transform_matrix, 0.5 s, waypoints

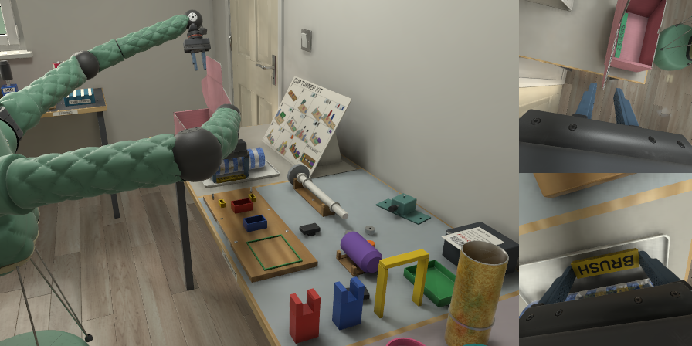R 788 21 19, 0 0 -100, -100 0 0, 103. L 851 631 281, 0 -41 -91, -100 0 0, 30. Base. Camera 398 -1324 643, 32 86 -40, 94 -35 -2
right matrix: 0.002 -1.000 0.001 0.788 -1.000 -0.002 0.003 0.021 -0.003 -0.001 -1.000 0.019; gripper: 0.103
left matrix: 0.002 -1.000 0.000 0.851 -0.912 -0.002 -0.411 0.631 0.411 0.001 -0.912 0.281; gripper: 0.030
base: 0.000 0.000 0.000

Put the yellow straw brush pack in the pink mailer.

right matrix: -0.006 -1.000 0.004 0.786 -1.000 0.006 -0.001 0.021 0.001 -0.004 -1.000 0.076; gripper: 0.101
left matrix: 0.005 -1.000 -0.001 0.851 -0.911 -0.004 -0.412 0.631 0.412 0.002 -0.911 0.281
base: 0.000 0.001 0.001
